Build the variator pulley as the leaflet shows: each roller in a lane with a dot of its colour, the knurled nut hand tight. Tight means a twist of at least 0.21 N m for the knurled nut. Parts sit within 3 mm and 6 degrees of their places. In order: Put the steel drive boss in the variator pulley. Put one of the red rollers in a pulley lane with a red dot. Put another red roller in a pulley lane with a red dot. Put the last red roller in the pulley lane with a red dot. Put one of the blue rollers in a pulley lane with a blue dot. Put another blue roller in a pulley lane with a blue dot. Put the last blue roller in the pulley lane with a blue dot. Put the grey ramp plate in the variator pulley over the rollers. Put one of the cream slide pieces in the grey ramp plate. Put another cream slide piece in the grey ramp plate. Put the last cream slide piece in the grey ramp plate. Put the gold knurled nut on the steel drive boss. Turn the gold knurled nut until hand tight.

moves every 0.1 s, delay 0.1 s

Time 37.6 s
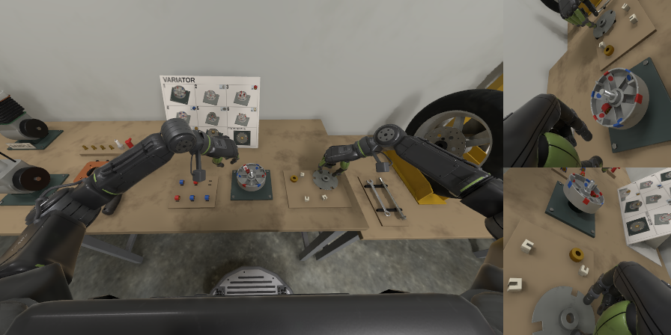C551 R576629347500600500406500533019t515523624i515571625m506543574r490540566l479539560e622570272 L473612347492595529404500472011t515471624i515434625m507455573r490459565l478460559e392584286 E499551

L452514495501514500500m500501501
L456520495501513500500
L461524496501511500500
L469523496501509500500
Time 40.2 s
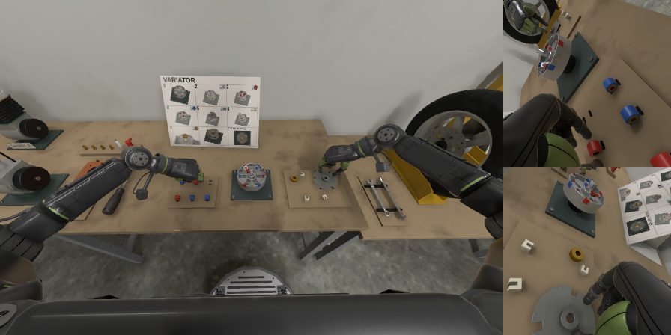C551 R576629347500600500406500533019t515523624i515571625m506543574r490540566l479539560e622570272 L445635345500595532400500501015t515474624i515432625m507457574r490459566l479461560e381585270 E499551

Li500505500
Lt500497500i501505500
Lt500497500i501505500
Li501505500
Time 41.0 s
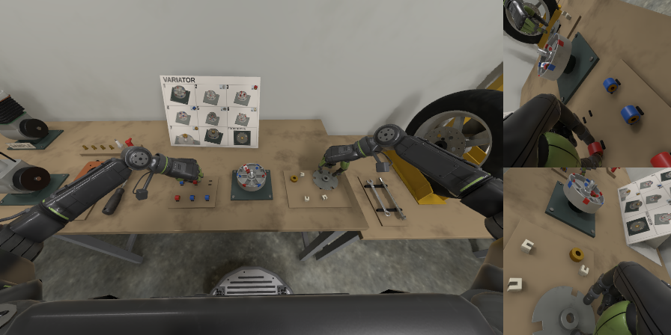C551 R576629347500600500406500533019t515523624i515571625m506543574r490540566l479539560e622570272 L445635345500595532400500501004t515468624i516442626m507457574r490459566l479461560e381584270 E499551

L500498499t501489497i502511496m500500497r500500497l500500497
L500488499t501485495i502513495l501500497
L502477499500498500500m500500497r500500497e496490503
L513470499497491499500t501486496i502514495m500500497r500500497l501499497e499490509
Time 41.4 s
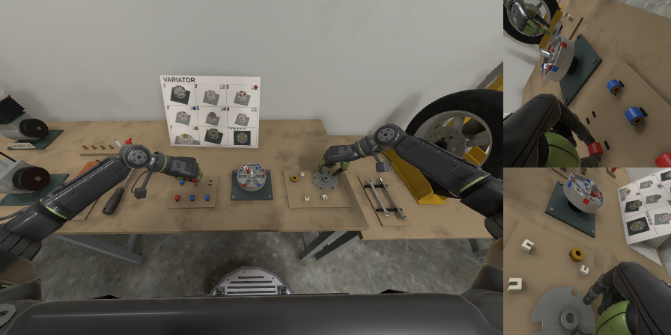C551 R576629347500600500406500533019t515523624i515571625m506543574r490540566l479539560e622570272 L445630345500595532400500499002t515467624i516443625m507456571r490460563l479461557e380582270 E499551

L524467499493483499500m500500497
L533467500491477498500m500500497r500500497
L537469501490473498500t502486496m500500497r500500497l500500498
L538476501490472497500
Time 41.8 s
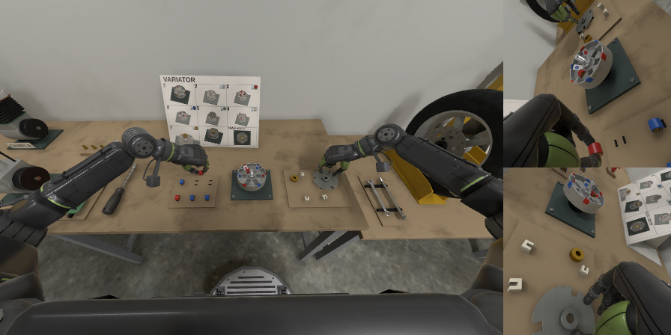C551 R576628347500600500406500533019t515523624i515571625m506543574r490540566l479539560e622570272 L458616345494598519406500467002t515467624i516444625m507456567r490460560l479460554e384581279 E499551

L538482501491471495500m500500497r500499497l500500498
L537487500491471494500
L536489500492472493500m500500497l500499499
L536494500493472492500
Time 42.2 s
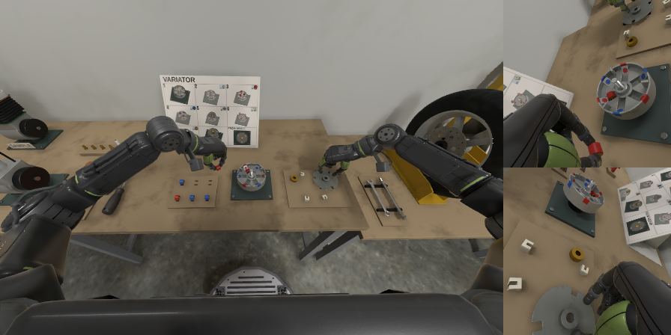C551 R576628347500600500406500533019t515523624i515571625m506543574r490540566l479539560e622570272 L475610344497600504428501430002t515467624i516444625m507456564r491459557l479460552e396584290 E499551

L536498500494472491500m500499498r499499499l500499499
L536500499494472491500
L536501499495472491500
L536502499497471491500
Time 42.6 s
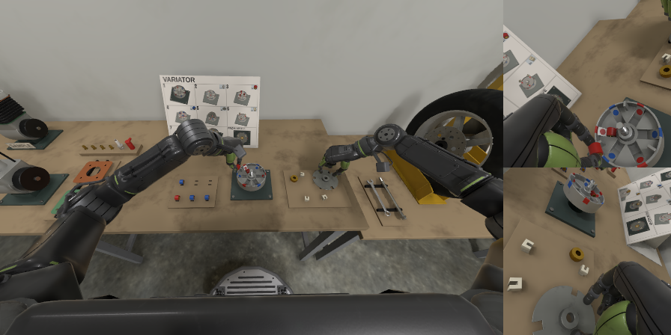C551 R576628347500600500406500533019t515523624i515571625m506543574r490540566l479539560e622570272 L490610344509600497459501409003t515467624i516444625m507455563r490458556l478459551e407589295 E499551

L533503498498473491500
L527507498498478492500
L519512498499484494500
L509515499500492497500
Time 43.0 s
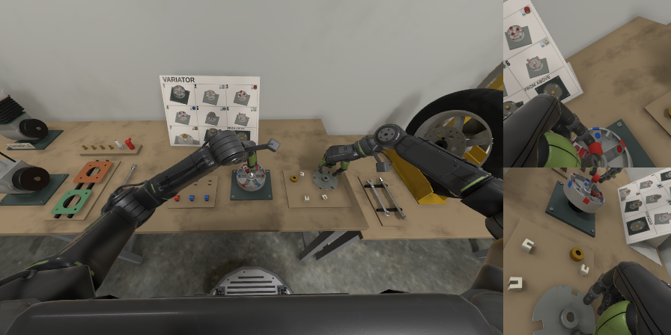C551 R575628347500600500406500533019t515523624i515571625m506543574r490540566l479539560e621570272 L505613344523597499497500400003t515467624i516444625m507455563r490458556l478459551e426598297 E499551

L501516499500498499500
L499510499
hold
L499499499
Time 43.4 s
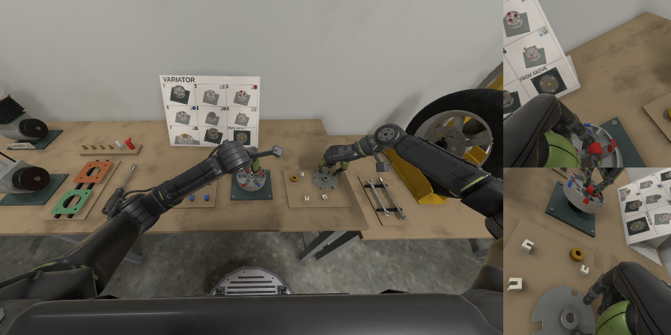C551 R575628347500600500406500533019t515523624i515571625m506543574r490540566l479539560e622570272 L506618344524597500499500400003t515467624i516444625m507455563r490458556l478459551e426601295 E499551

hold
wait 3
L498498499
hold
hold
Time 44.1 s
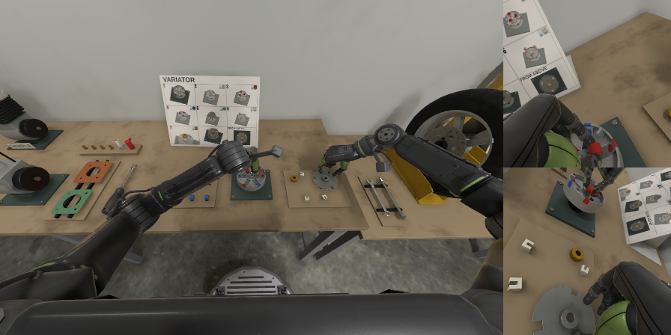C551 R575628347500600500406500533019t515523624i515571625m506543574r490540566l479539560e622570272 L505618344524597500499500400003t515467624i516444625m507455563r490458556l478459551e426600295 E499551

hold
L500500500500499500500t502488497i502512496r500499499l500499500
L500503501500498500500t502490497i502510496
L500504500t501491497i501509497
L499504499t501492497i501508497
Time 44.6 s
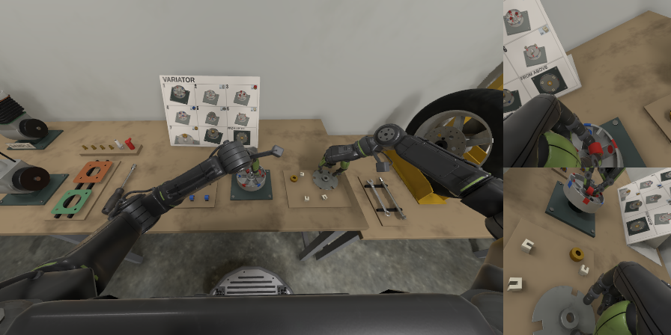C551 R575628347500600500406500533019t515523624i515571625m506543574r490540566l479539560e622570272 L505619344524597500501500400003t515467624i516443625m507455563r490457556l478458551e426601295 E499551

L499504499t501492498
L499504499
L499504499t501492498i501507498r500500501
L499504499t501492498m500500501
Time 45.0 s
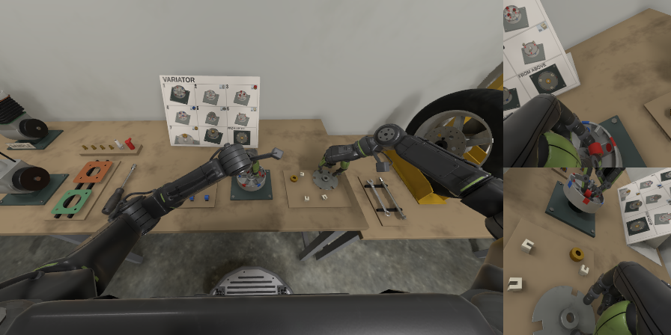C551 R575628347500600500406500533019t515523624i515571625m506543574r490540566l479539560e622570272 L505621344524597500501500400004t515468624i516443625m507455563r490457556l478458551e426602294 E499551

L499503499
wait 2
Ll501501501
hold
Lt501496499i501504499
Lt500499500i500501500l500499499
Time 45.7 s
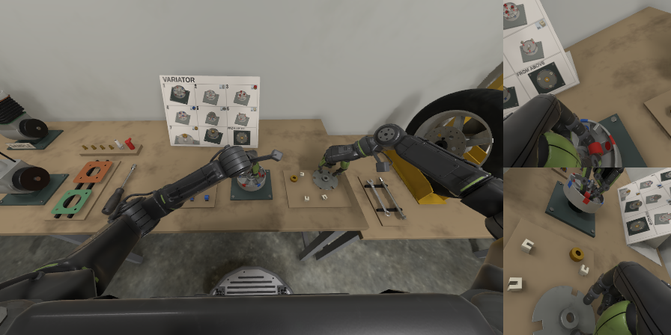C551 R575628347500600500406500533019t515523624i515571625m506543574r490540566l479539560e622570272 L505622344524597500501500400003t515468624i516443626m507455563r490457557l478459552e426602294 E499551

Lt500502500i500498500
Lt500504500i499496500
Lt500506500i499492499m500500502r500501502l500501501
Lt500504500m500499504r500500503l500502503
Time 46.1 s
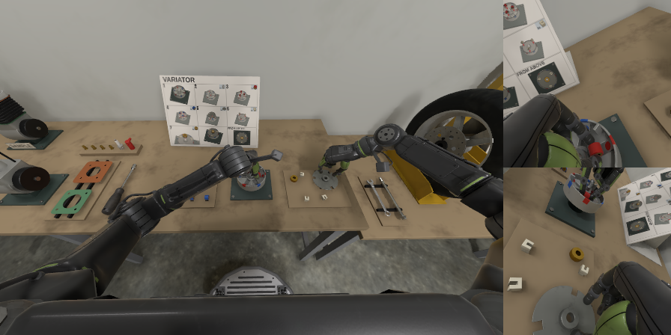C551 R575628347500600500406500533019t515523624i515571625m506543574r490540566l479539560e622570272 L505622344524597500501500400008t515470624i516440626m507455564r490457557l478458551e426602294 E499551

Lt499500500i500496500m500501506r500501504l501502506
Lt500498500m499501503l500501504
L499497499i500501500m499502505r500503504l500500502
L499493498r500502504l500500502
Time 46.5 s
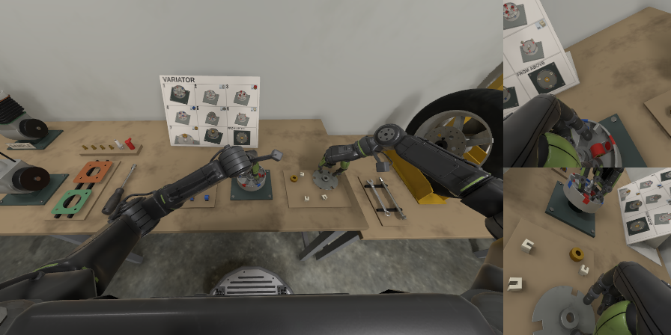C551 R575628347500600500406500533019t515523624i515571625m506543574r490540566l479539560e622570272 L505622344524597500501500400012t515472624i515434626m506456569r490459561l478460556e426602294 E499551

L499488498m500501504
L499481499m500500502r500500502
L494479498501503501500m500499502r500499502l501500501
L482482496501511504500l501500501e480486504
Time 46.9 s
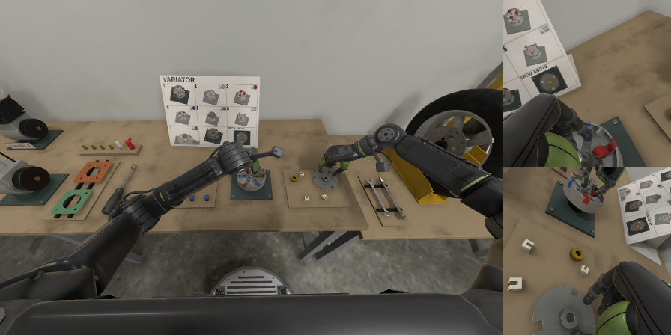C551 R575628347500600500406500533019t515523624i515571625m506543574r490540566l479539560e622570272 L505616344524597500500500400010t515471624i515435625m506457573r490460565l478460558e426600296 E499551

L469488493501519506500e464484499
Re500497501 L461492491502524508500l500501501e456483493
L458495489502526509500
L458495488503526508500
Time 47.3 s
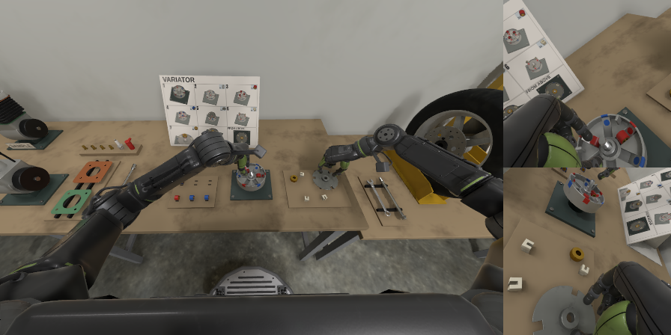C551 R575628347500600500406500533019t515523624i515571625m506543574r490540566l479539560e622569272 L491612341513599497471501404011t515471624i515435625m506456574r490460566l479461559e408592293 E499551

L458497488504526507500
L458498488505527508500
L457500488506527508500
L457503488506527506500
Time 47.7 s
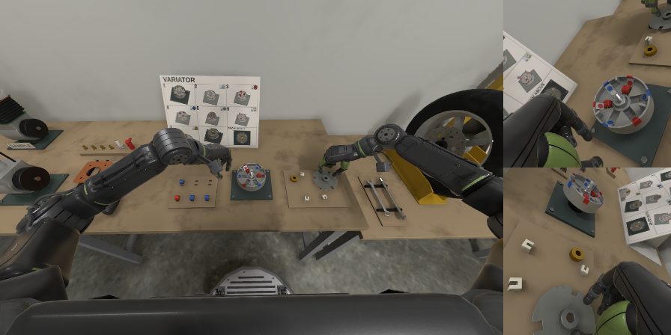C551 R576628347500600500406500533019t515523624i515571625m506543574r490540566l479539560e622569272 L472611337500600502435501424011t515471624i515435625m506456574r490460566l478461559e389584283 E499551

L457506487507527505500
L457509487508526505500
L457512488508526505500
L457517489508526504500
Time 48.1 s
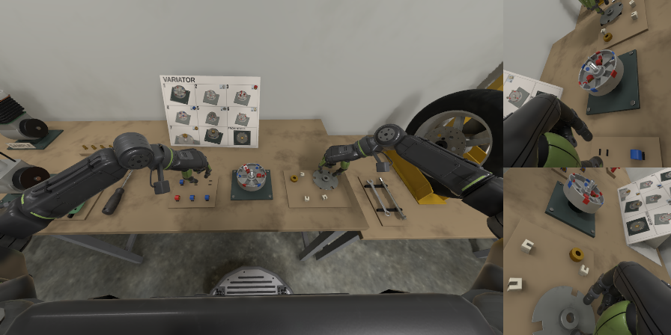C551 R576628347500600500406500533019t515523624i515571625m506543574r490540566l479539560e622569272 L453615332494599514410501456011t515471624i515435625m506456574r490460566l478461559e375575267 E499551

L460520489508525502500
L463521489508523502500
L469518491507519502500
L478513494505514501500
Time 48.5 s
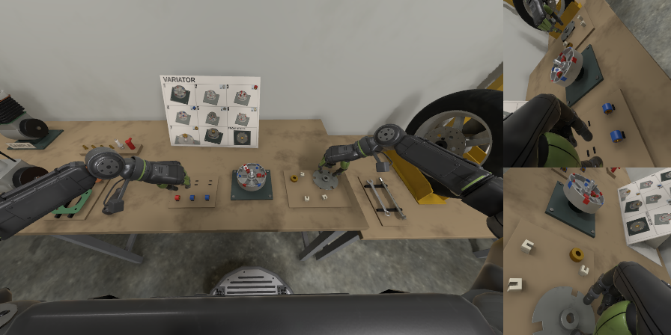C551 R576628347500600500406500533019t515523624i515571625m506543574r490540566l479539560e622569272 L436623328498596527400501491011t515471624i515435625m506456574r490460566l478461559e369568255 E499551

L487508496503509500500
L494503498
hold
L500499499500500501500
